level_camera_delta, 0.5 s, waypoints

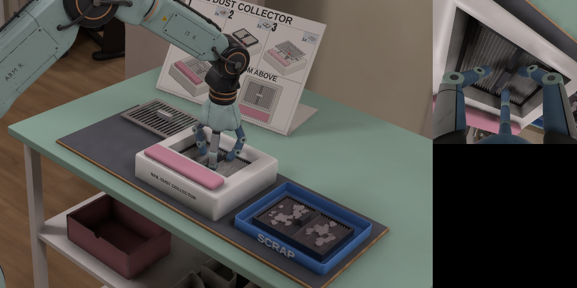R 60 837 1361, -2 100 3, 76 3 -65, 53, tips 0 -36 146, 28 18 146, -28 18 146. Base. Camera 1701, 4 51 86, 100 -7 0

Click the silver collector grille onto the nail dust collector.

R499485502500500500504t500500501i503501500m497501500 B500499500
